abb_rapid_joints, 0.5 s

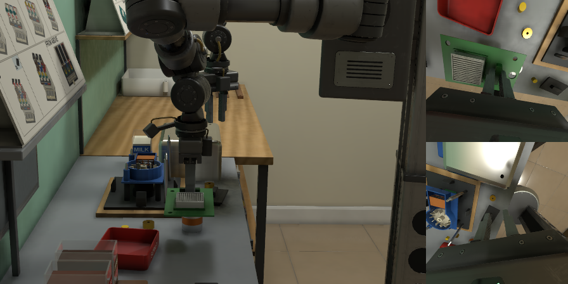R joints 110 13 -126 125 -54 0 -117, 405 -133 952, -1 1 -100, -74 -67 0, 27. L joints 95 31 -124 127 -61 -14 13, 390 230 876, 0 0 -100, 21 -98 0, 11. Torso joints 775. Base. Camera 101 1509 1333, 18 -95 -26, -98 -19 2
T_ROB_R: MoveAbsJ [110.4,13.4,-125.7,125.4,-53.5,0.1,-116.8], vmax, fine, tool0;
T_ROB_R: g_MoveTo 26.8;
T_ROB_L: MoveAbsJ [95.5,31.1,-124.3,126.7,-61.2,-14.2,12.8], vmax, fine, tool0;
T_ROB_L: g_MoveTo 10.9;
Set_torso [775.4];
Set_base [0.0,0.0,0.0];

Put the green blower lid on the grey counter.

T_ROB_R: MoveAbsJ [110.4,13.5,-125.8,125.4,-53.5,0.0,-116.9], vmax, fine, tool0;
T_ROB_L: MoveAbsJ [81.1,38.5,-125.3,121.0,-56.8,-26.0,-0.8], vmax, fine, tool0;
T_ROB_L: g_MoveTo 0.0;
